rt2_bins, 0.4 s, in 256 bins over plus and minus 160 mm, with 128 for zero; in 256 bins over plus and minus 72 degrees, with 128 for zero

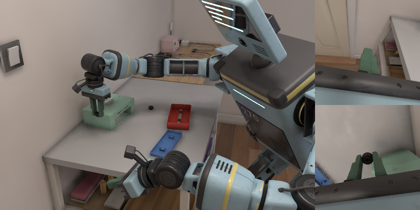R 642 -342 123, 0 -1 -100, 60 -80 0, 24. L 704 109 125, 58 -64 -51, -74 -67 0, 0. Base. Camera 847 778 683, -35 -83 -43, -92 39 0

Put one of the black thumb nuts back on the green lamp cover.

0 117 74 139 128 129 155 255 128 128 128 128 128 128 255 128 128 128
